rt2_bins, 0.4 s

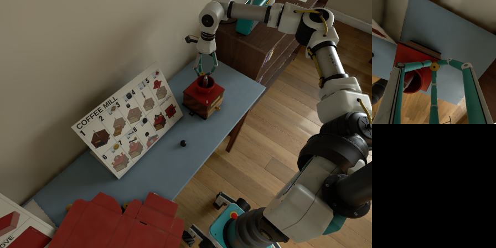R 631 -289 136, -1 5 -100, 0 -100 -5, 19, tips 0 -13 199, 13 9 199, -15 9 199. Base. Camera 150 319 919, 36 -39 -85, -70 -72 3

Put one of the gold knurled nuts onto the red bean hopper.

0 129 128 127 128 128 128 250 128 128 128 128 128 128 128 128 128 128 128 128
